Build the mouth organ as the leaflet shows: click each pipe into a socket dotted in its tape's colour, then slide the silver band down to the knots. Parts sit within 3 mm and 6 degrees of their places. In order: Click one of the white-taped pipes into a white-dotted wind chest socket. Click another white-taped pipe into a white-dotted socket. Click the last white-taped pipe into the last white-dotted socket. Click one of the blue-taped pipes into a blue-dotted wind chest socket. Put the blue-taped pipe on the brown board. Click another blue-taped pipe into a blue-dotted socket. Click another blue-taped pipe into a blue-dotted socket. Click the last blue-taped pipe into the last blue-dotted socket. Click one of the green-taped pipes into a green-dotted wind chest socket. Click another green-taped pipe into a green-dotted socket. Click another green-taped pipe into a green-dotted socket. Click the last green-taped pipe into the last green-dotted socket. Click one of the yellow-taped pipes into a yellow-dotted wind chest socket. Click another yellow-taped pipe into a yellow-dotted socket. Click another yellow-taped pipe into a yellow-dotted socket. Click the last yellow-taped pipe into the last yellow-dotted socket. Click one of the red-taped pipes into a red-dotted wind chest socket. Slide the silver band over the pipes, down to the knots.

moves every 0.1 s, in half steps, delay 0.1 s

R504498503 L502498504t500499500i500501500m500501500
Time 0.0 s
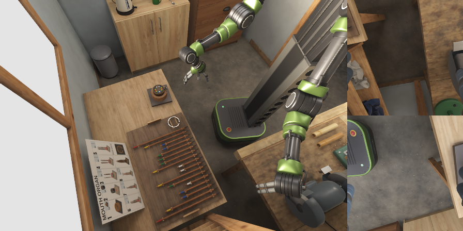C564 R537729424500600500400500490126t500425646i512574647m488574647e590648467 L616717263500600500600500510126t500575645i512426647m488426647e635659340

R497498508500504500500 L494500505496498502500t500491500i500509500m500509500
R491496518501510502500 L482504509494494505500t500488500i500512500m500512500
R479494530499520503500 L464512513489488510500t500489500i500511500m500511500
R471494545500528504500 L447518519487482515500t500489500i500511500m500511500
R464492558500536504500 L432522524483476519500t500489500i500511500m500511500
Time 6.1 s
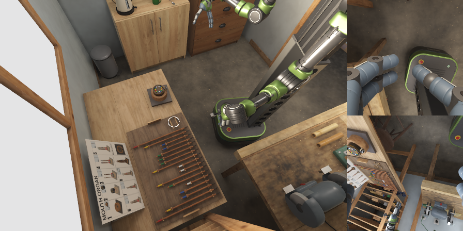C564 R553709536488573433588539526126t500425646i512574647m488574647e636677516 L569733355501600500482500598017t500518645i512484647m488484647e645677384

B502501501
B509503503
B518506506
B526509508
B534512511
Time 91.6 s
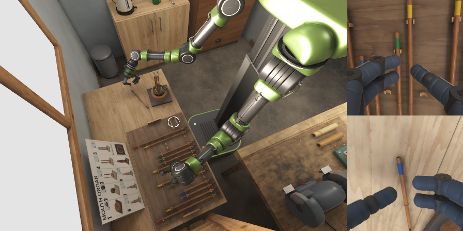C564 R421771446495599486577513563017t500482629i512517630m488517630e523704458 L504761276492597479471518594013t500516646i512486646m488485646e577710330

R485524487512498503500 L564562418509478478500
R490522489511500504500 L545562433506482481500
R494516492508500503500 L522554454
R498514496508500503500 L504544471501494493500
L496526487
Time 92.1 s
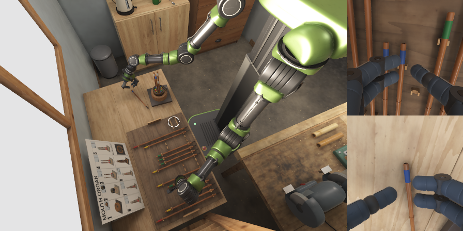C564 R419775444494600493576509564017t500482629i512517630m488517630e521702456 L512773263506599484462517591013t500516646i512486646m488485646e573707321

hold
hold
L501500502
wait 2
R501516497
R503532496
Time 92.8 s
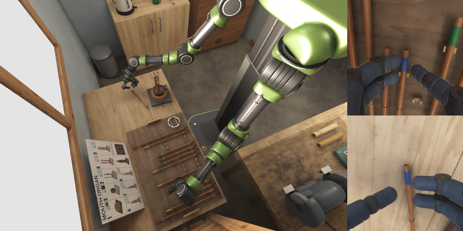C564 R419776444493600495576509564017t500482629i512517630m488517630e521702456 L512775262506598484462518591013t500516646i512486646m488485646e572706320

R505546496499498498500
R505548497
R504538498498498501500
R502526499
hold
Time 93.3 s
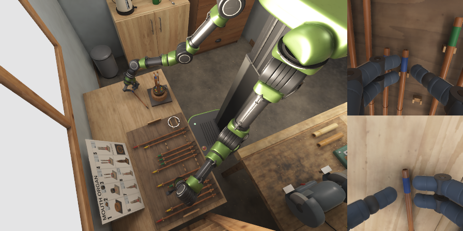C564 R419784443494600494576508565017t500482629i512517630m488517630e517701456 L511775262506598484462518591013t500516646i512486646m488485646e572706320

hold
hold
hold
R503500501
R503504501
R503506501
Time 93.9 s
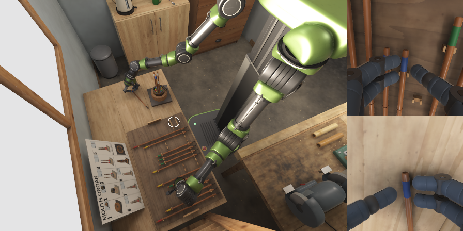C564 R419786443493600494575509565017t500482629i512517630m488517630e517700456 L512775262506598484462518591013t500516646i512486646m488485646e572706320

R501508502
R501508502
R501506502
R503506501
R502506499
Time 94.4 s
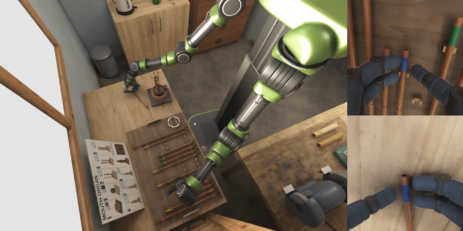C564 R419788443494600494575509565017t500482629i512517630m488517630e516700456 L511775262506598484462518591013t500516646i512486646m488485646e572706320

R502506499
R500506500
R503508501
R503508501
R503498501
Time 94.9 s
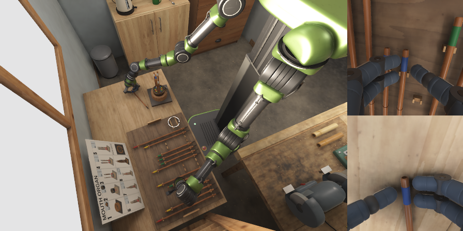C564 R419789443493600494575509565017t500482629i512516630m488516630e515699456 L512775262506598484462518591013t500516646i512486646m488485646e572706320

Rm500501501
hold
Ri500501501m500501501
hold
Ri500501501m500501501
Rt500505500i500496500m500496500
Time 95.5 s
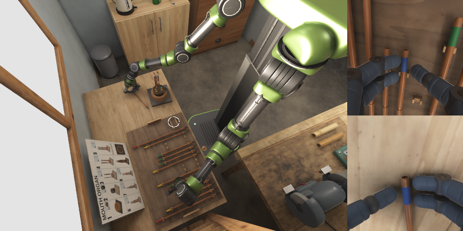C564 R419788443493600494575509565017t500482629i512517630m488517630e515699456 L511775262506598484462518591013t500516646i512486646m488486646e571706320

Ri500495500m500495500
Ri500495500m500495500
Rt500505500i500495500m500495500
Rt500505500i500495500m500495500
Ri500495500m500495500
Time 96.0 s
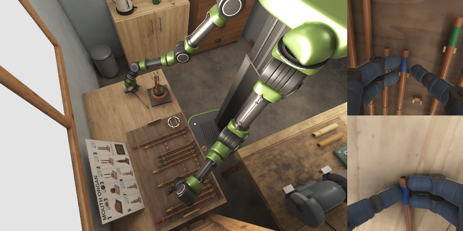C564 R419789443493600494575509565004t500489630i512510631m488511631e515699456 L512775262506598484462518591013t500516646i512486646m488485646e572706320

Rt500503498i500498499m500498499
R503502501t500510492i500493495m500492495
R503504501t500517486i500488491m500487491
Ri500487491
R503504501t500513491i500487492
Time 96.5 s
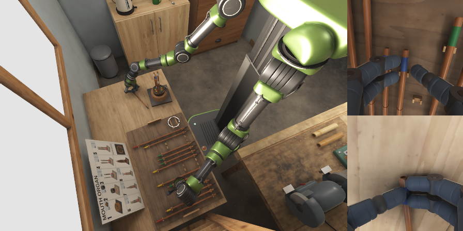C564 R419789443493600494575509565000t500492626i512509630m488509630e515699456 L512775262506598484462518591013t500516646i512486646m488485646e571706320

Rm500487492
Ri500486491m500486491
Rt500514491
R503506501
hold
R503504501
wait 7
Rt500513492i500485490m500485490
hold
hold
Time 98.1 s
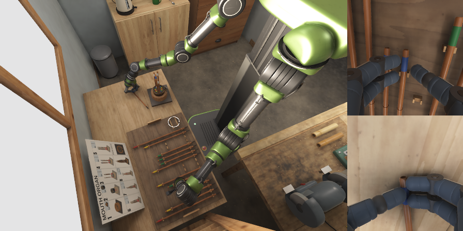C564 R419789443493600494575509565000t500492626i512509630m488509630e515699456 L512775262506598484462518591013t500516646i512486646m488485646e571706320

hold
R503494501
R503490501
R503482501
R503476501
R503472501
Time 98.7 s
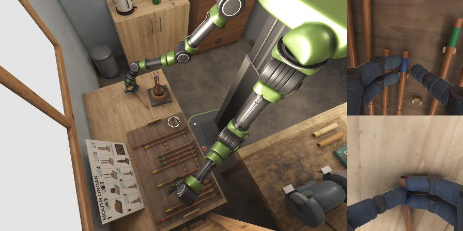C564 R419787443493600494575509565000t500492627i512509630m488509630e517700456 L511775262506598483462518591013t500516646i512486646m488485646e572706320

R503472501
R502474499
R502474499
R500474500
R501476502t500512493i500485489m500485489
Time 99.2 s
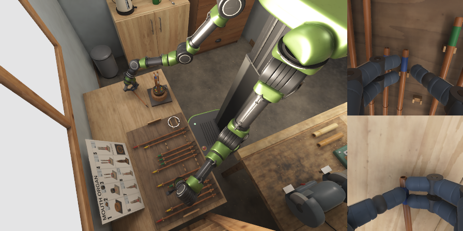C564 R419782443493600494575509565000t500492627i512509630m488509630e519701456 L511775262506598484462518591013t500516646i512486646m488486646e572706320

R501482502
hold
R503494501
hold
hold
hold
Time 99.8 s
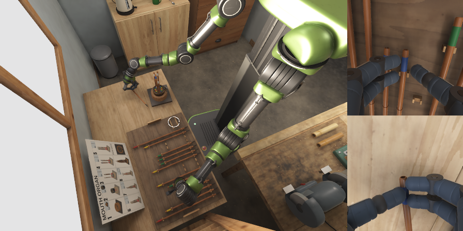C564 R419779443493600494575509565000t500492627i512509630m488509630e520702456 L511775262506598484462518591013t500516646i512486646m488485646e572706320

R503484501500498500500
R502468499
R505444496500494500500
R508426489500490500500
R515410477502486499500
R521402465502482499500
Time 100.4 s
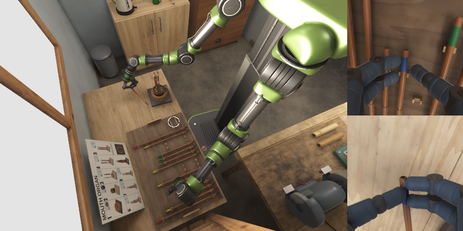C564 R420770442493600494573509568000t500492627i512509630m488509630e522703456 L511775262506598484462518591013t500516646i512486646m488485646e572706320

R530402452502480499500t500512494i500485488m500485488
R536408440500478500500
R541418429500476500500
R546430422502474499500
R552442415501472497500
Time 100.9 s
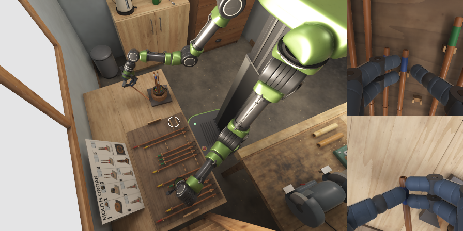C564 R426752431494600494562508578000t500492627i512509630m488509630e527705452 L512775262506598484462518591013t500516646i512486646m488485646e572706320

R554450409501472497500
R555460407499474498500
R556468404500474500500
R557476403500474500500
R558482400500472500500
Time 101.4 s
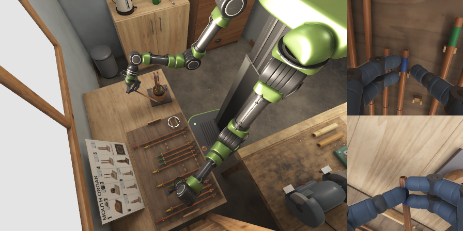C564 R436743412495600494546507588000t500492627i512509630m488509630e530707447 L512775262506598484462518591013t500516646i512486646m488485646e571706320

R558488400502472499500
R560494400502474499500
R560500400500474500500
R560504400499474498500t500511495i500484487m500484487
R558508400499474498500
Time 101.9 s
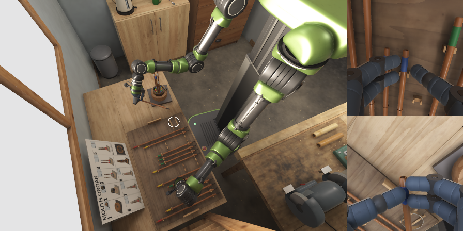C564 R448742391496600495529506596000t500492627i512509630m488509630e533707441 L512775262506598484462518591013t500516646i512486646m488485646e571706320

R558510400500474500500
R559514402500474500500
R559520402500474500500
R557524403500474500500
R557526403500474500500
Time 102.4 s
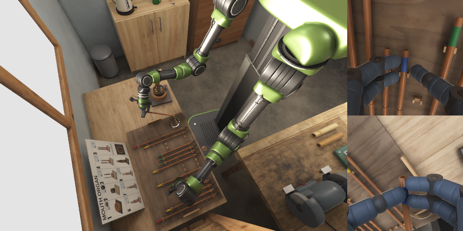C564 R458744373498600495513505599000t500492628i512509630m488509630e535707436 L512775262506598484462518591013t500516646i512486646m488485646e571706320

R556530404500474500500
R557534406500474500500
R556540408500474500500
R554544409500474500500
R553550412500474500500
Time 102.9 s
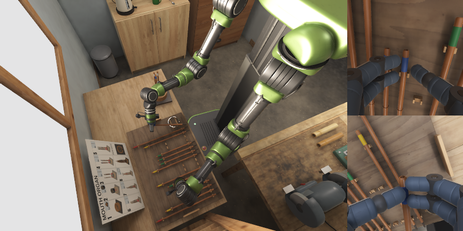C564 R469751353499600496495504600000t500492628i512509630m488509630e535705428 L512775262506598484462518591013t500516646i512486646m488485646e571706320

R552556415500474500500
R550562420500474500500
R546568424500474500500
R540574436500476500500
R534576446500476500500
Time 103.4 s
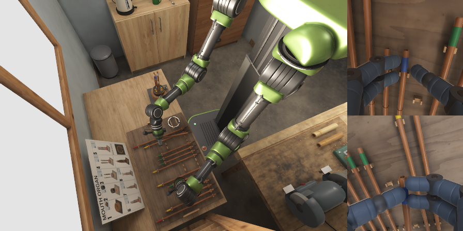C564 R480765334500600497475503597000t500492628i512509630m488509630e532699416 L512775262506598484462518591013t500516646i512486646m488485646e572706320

R525572461498480501500
R516562474498484501500
R510548488498490501500
R505534497
hold
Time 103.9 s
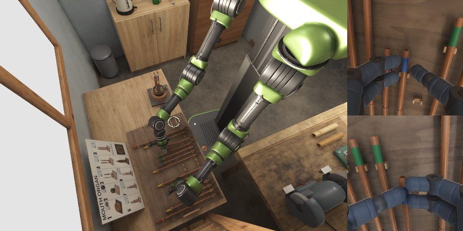C564 R483778326500600497463503593000t500492628i512509630m488509630e528692408 L512775262506598484462518591013t500516646i512486646m488485646e572706320

R504508503500498500500
hold
hold
hold
hold
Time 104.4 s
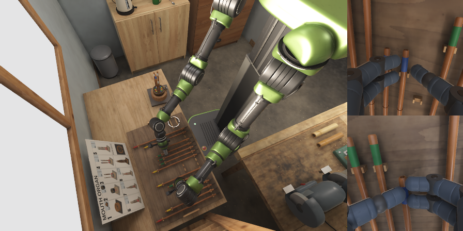C564 R484780326500600497462503593000t500492628i512509630m488509630e527691407 L512775262506598484462518591013t500516646i512486646m488485646e572706320

hold
hold
R500496504
hold
hold
Rt500511495i500484486m500484486
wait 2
R503508501
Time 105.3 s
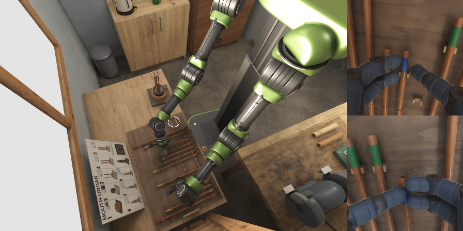C564 R484780327500600497462503593000t500492628i512509630m488509630e527691407 L512775262506598484462518591013t500516646i512486646m488485646e572706320

R503516501
R503520501
R503516501
hold
hold
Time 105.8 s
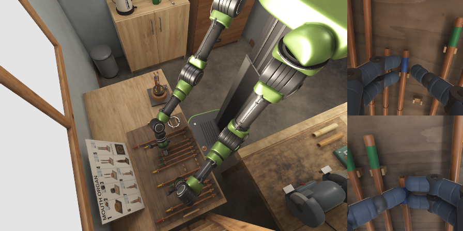C564 R484783326500600497462503593000t500492628i512509630m488509630e526689405 L512775262506598484462518591013t500516646i512486646m488485646e572706320

hold
R502498504
hold
hold
Rt500505498i500491493m500491493
Rt500501500i500499500m500499500
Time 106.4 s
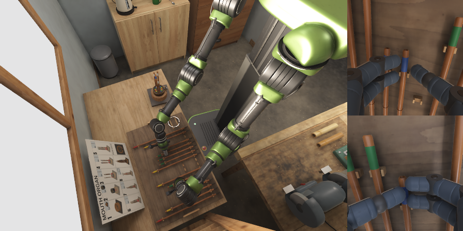C564 R484784326500600497462503592000t500492628i512509630m488509630e526689405 L512775262506598484462518591013t500516646i512486646m488485646e572706320

Rt500498500i500502500m500502500
Rt500497500i500503500m500503500
Rt500496500i500504500m500504500
Rt500496500m500504500
Rt500496500i500503500
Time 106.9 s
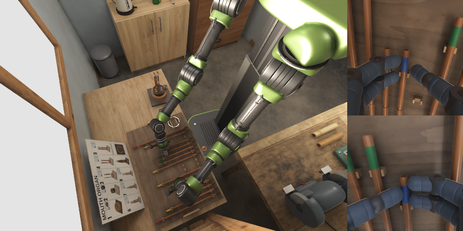C564 R484784326500600497462503593008t500487628i512513630m488513630e526689405 L512775262506598484462518591013t500516646i512486646m488485646e572706320

Rt500497501i500502500m500502500
R501496502
R501492502
R501486502
R502476504
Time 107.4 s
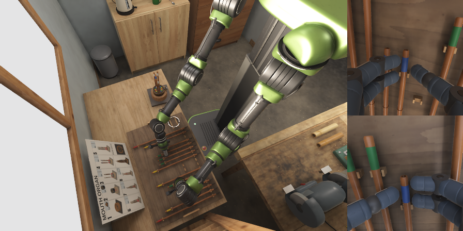C564 R484783326500600497462503593013t500485629i512514630m488514630e526689405 L512775262506598484462518591013t500516646i512486646m488485646e572706320

R502466504
R502458504
R502462504
R502474504
hold
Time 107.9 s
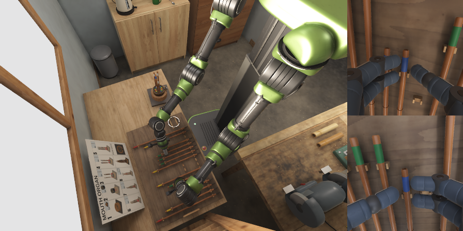C564 R484776326500600497462503593013t500485629i512514630m488514630e529693408 L512775262506598484462518591013t500516646i512486646m488485646e572706320

hold
hold
hold
R502482504497502499500t500491500i500509500m500509500
R498464505496504497500t500483500i500517500m500517500
R494438514496510495500t500476511i500524511m500524511
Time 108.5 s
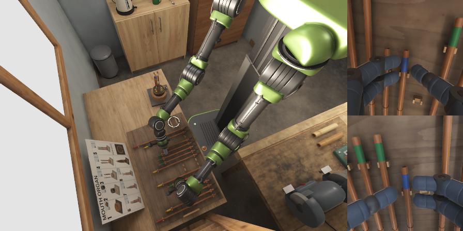C564 R484774326500600496463504593027t500477629i512521630m488522630e529694410 L512775262506598484462518591013t500516646i512486646m488485646e572706320

R488420526493514495500t500476516i500527516m500527516
R476402543492518493500t500476513i500528513m500528513
R468396562489522492500t500475506i500522506m500522506
R456396579488524490500t500472502i500526502m500526502
R452404592488526488500t500480501
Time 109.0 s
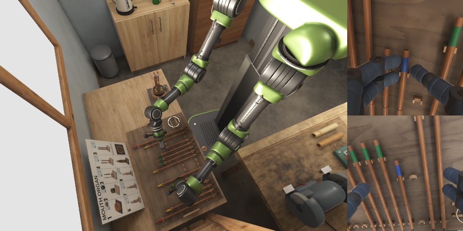C564 R479756335504599490475511596108t500437646i512562647m488562647e532701420 L512775262506598484462517591013t500516646i512486646m488485646e572706320

R445412602487528486500t500488500
R442420608487528486500
R440428614488528488500
R441436616489528487500
R441442620489528487500
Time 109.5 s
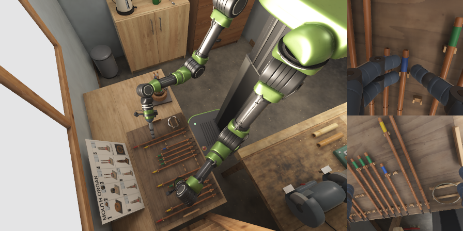C564 R467740356510597479496522598126t500425646i512574647m488574647e532705432 L512775262506598484462517591013t500516646i512486646m488485646e572706320

R442448624488528488500
R441454626488528488500
R442458628488528488500
R445462629487528486500
R446466631488528488500
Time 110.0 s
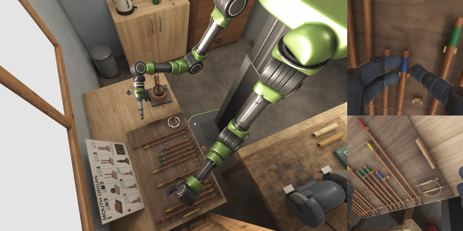C564 R455730381513594468517530594126t500425646i512574647m488574647e530706442 L512775262506598484462517591013t500516646i512486646m488485646e572706320

R448470632488528488500
R452476635488528488500
R455480635487530486500
R458484638487530486500
R461490639487530486500
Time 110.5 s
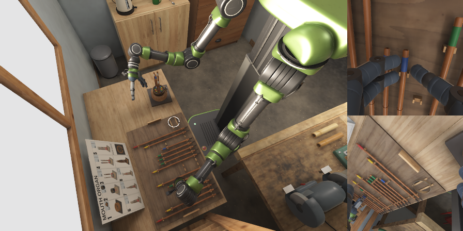C564 R445725407513589456539536585126t500425646i512574647m488574647e528706452 L512775262506598484462518591013t500516646i512486646m488485646e572706320

R466494641487530486500
R475500641485532487500
R482506642485532487500
R494516643485532487500
R506524640487532486500
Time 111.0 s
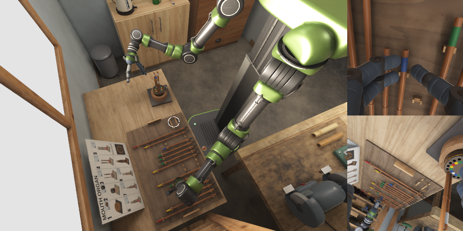C564 R440726436510582444559540570126t500425646i512574647m488574647e528706462 L512775262506598484462518591013t500516646i512486646m488485646e572706320

R524534633487532486500
R542544624487532486500
R566556608487530486500
R582562591488526488500
R590562565491522491500
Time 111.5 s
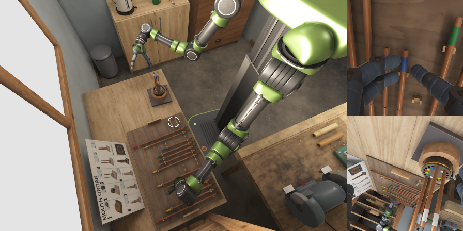C564 R447734458505576436575540553126t500425646i512574647m488574647e534708468 L511775262506598484462518591013t500516646i512486646m488485646e572706320

R585556543493516495500
R572544525496510495500
R555534513498506496500
R535520508
hold
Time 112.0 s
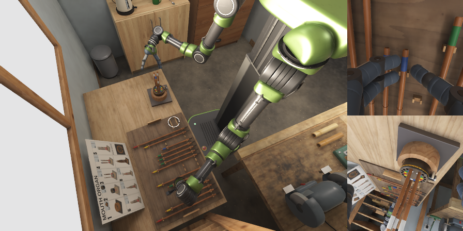C564 R462744465501573432582539543126t500425646i512574647m488574647e549712465 L512775262506598484462518591013t500516646i512486646m488485646e571706320

R505502502500500500500
R503500501
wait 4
R502500499
hold
hold
L502508499499500498500
L503516496
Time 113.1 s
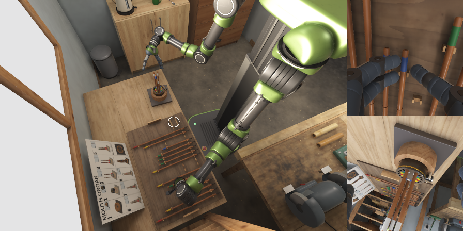C564 R463744465501573432582539543126t500425646i512574647m488574647e550712465 L512775262506598483462518591013t500516646i512486646m488485646e571706320

L503526496497500499500
L505528496497500499500
L505524496
L503518496
hold
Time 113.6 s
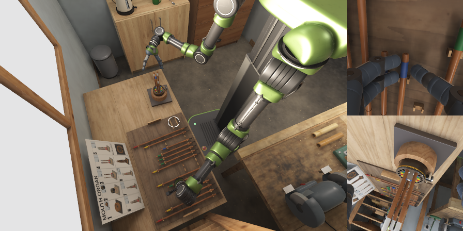C564 R463744465501573432582539543126t500425646i512574647m488574647e550712465 L512780261507598482462519591013t500516646i512486646m488485646e571705319

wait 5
L501498502
hold
hold
Lt500494500i500505500m500504500
L501500502
Lt500494500i500505500m500505500
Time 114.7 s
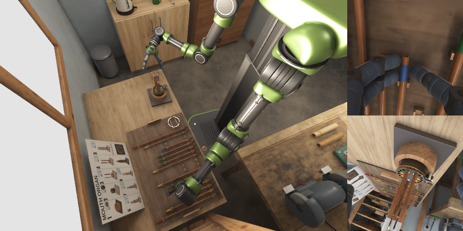C564 R463744465501573432582539543126t500425646i512574647m488574647e550712465 L512781261507598482462519591011t500515646i512487647m488486646e570705319

Lt500499500i500500499m500505500
L502492499t500494497i500504498m500504498
L502482499t500488494i500509496m500508496
L502468499t500484492i500512495m500511495
L503460501i500512495m500511495
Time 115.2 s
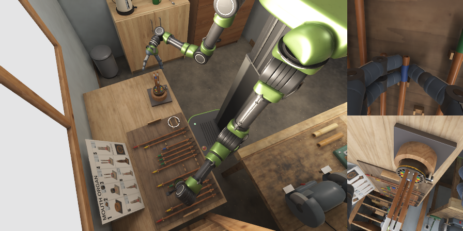C564 R463744465501573432582539543126t500425646i512574647m488574647e550712465 L512780261507598482462519591004t500510645i512489646m488489646e571705319

L503468501i500512495
hold
L503492501t500487494
hold
hold
